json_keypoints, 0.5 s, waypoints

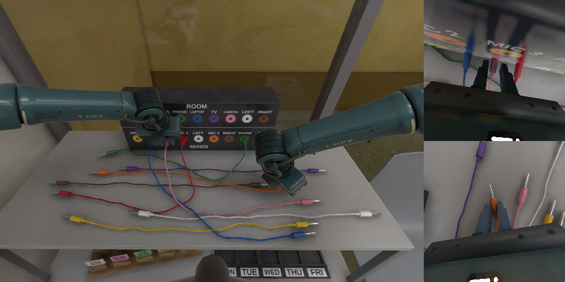R 454 -203 828, 25 -42 -87, -86 -51 0, 13. L 594 140 862, 46 0 -89, 0 -100 0, 22. Base. Head 0 41. Camera 113 0 1282, 75 0 -66, 0 -100 0
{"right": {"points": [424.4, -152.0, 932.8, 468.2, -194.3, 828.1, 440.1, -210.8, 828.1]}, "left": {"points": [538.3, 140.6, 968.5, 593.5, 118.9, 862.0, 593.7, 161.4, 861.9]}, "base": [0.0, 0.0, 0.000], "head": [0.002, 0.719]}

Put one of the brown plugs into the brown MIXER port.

{"right": {"points": [425.8, -143.3, 947.5, 466.9, -186.4, 842.8, 450.3, -197.6, 842.8]}, "left": {"points": [523.2, 146.9, 987.1, 580.2, 125.4, 881.6, 580.3, 167.8, 881.5]}, "base": [-0.6, -0.3, 0.000]}
